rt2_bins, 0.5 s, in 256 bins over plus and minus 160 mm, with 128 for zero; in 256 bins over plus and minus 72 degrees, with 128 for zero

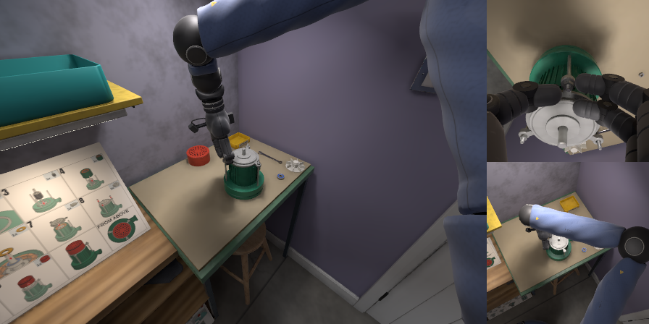R 674 -35 161, 2 -14 -99, 98 19 -1, 12, tips 0 -18 159, 15 17 160, -15 17 160. Base. Head -8 36. Camera 142 -16 535, 80 -12 -59, -15 -99 0

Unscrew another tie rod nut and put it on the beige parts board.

0 127 128 127 128 128 128 234 128 128 128 128 128 128 128 128 128 128 128 128 128 128
